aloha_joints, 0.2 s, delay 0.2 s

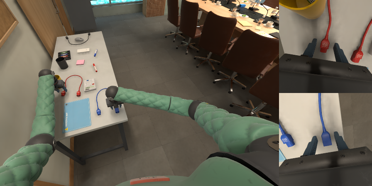R joints 40 24 -67 99 35 -89 62, 698 4 38, 19 1 -98, 3 -100 0, 50. L joints 38 13 -2 58 14 -85 -14, 976 410 39, 20 -3 -98, -14 -99 0, 51. Torso joints 872. Base. Camera 141 -19 827, 62 -17 -76, -27 -96 0
[0.669, 0.222, -0.028, 1.011, 0.238, -1.476, -0.239, 0.46, 0.690, 0.427, -1.170, 1.736, 0.616, -1.545, 1.079, 0.46, 0.872, 0.000, 0.000, 0.000]

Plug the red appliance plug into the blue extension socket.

[0.668, 0.219, -0.030, 0.970, 0.237, -1.432, -0.246, 0.46, 0.673, 0.421, -1.177, 1.708, 0.597, -1.513, 1.072, 0.46, 0.872, 0.000, 0.000, 0.000]
